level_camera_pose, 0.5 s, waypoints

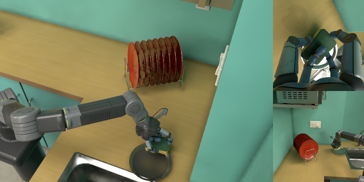R 86 1104 669, 42 90 -11, -25 0 -97, 50, tips 0 -32 147, 51 0 146, 0 34 148, 14 0 122. Camera 1178, 0 76 65, 100 0 0
R522776417542590489475500403050t500500500i500500500m500500500r500500500

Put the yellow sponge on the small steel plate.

R514777405541590487470500405036t500503499m500496499
